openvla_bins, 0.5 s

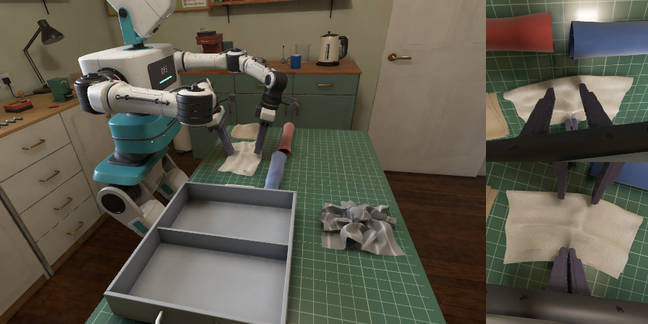R -49 -45 1049, 36 82 44, -11 51 -86, 4. L 58 -56 1023, -21 83 51, -12 50 -86, 46. Base. Camera 508, -5 -86 -50

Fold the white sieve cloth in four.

129 116 121 128 128 128 9 128 128 128 128 128 128 91 128 128 128
